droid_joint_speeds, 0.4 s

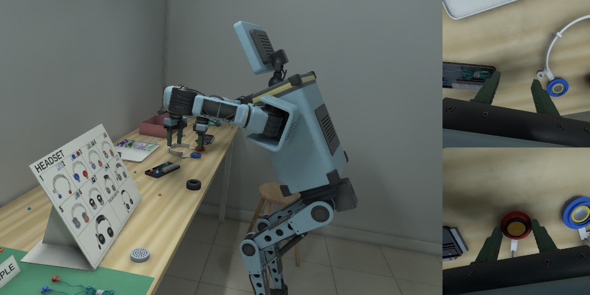R joints 108 19 -82 93 78 -94 54, 510 -47 33, 0 1 -100, -32 95 1, 52. L joints 133 36 -105 97 -81 80 49, 536 175 92, 0 0 -100, -19 -98 0, 56. Torso joints 346. Base. Camera -296 1514 586, 38 -87 -30, -90 -43 10

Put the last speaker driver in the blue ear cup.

[0.17, 0.13, 0.15, 0.13, 0.20, -0.20, 0.14, 0.53, 0.17, 0.47, 0.02, 0.53, 0.03, 0.11, 0.25, 0.49, 0.000, 0.000, 0.000, 0.000]
